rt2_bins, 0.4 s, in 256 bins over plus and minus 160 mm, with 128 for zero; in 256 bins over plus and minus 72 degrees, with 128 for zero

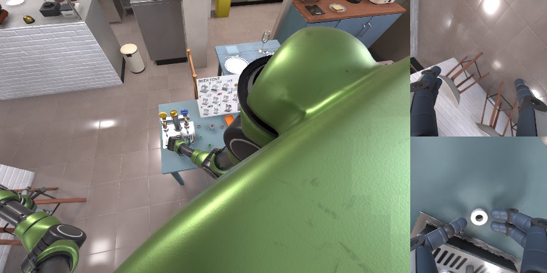R 454 -257 789, 1 3 -100, -3 100 3, 36, tips 0 -27 130, 12 27 131, -12 26 131. L 689 442 1044, 45 16 -88, -89 4 -45, 126, tips 0 75 145, 12 -74 147, -12 -74 147. Base. Head -48 63. Camera 78 -46 1816, 30 -34 -89, -74 -67 0

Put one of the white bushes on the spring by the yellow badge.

0 128 128 125 128 128 128 181 128 128 128 128 128 128 128 128 128 128 128 128 128 128 128 0 128 128 128 128 128 128 128 128 128 128 128 128 128 128
